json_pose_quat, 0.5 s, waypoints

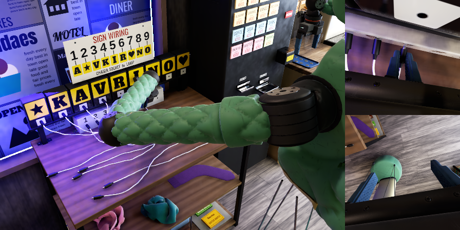R 507 -402 366, 0 0 -100, 0 -100 0, 110. L 952 226 44, 42 3 -91, 7 -100 0, 12. Base. Camera -305 800 928, 71 -42 -57, -53 -85 -2
{"right": {"position": [0.507, -0.402, 0.366], "rotation": [0.000, 1.000, 0.000, -0.001], "gripper": 0.110}, "left": {"position": [0.952, 0.226, 0.044], "rotation": [0.008, -0.976, -0.036, -0.213], "gripper": 0.012}, "base": [0.000, 0.000, 0.000]}

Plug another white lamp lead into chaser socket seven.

{"right": {"rotation": [0.001, 1.000, 0.000, -0.001]}, "left": {"position": [0.963, 0.227, 0.045], "rotation": [0.008, -0.976, -0.036, -0.216], "gripper": 0.000}}
